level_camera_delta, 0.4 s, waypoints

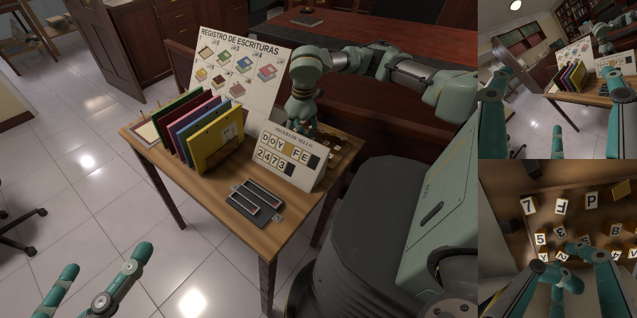R 149 522 578, 0 100 0, 18 0 -98, 34, tips 0 28 102, 20 12 147, -20 12 147. L -205 236 97, 6 7 100, 100 3 -7, 142, tips 0 82 147, 71 -41 147, -71 -41 147. Camera 1411, -6 73 68, 100 8 0

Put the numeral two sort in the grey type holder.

R500505500500500500499i500500500m500500500 L500500500
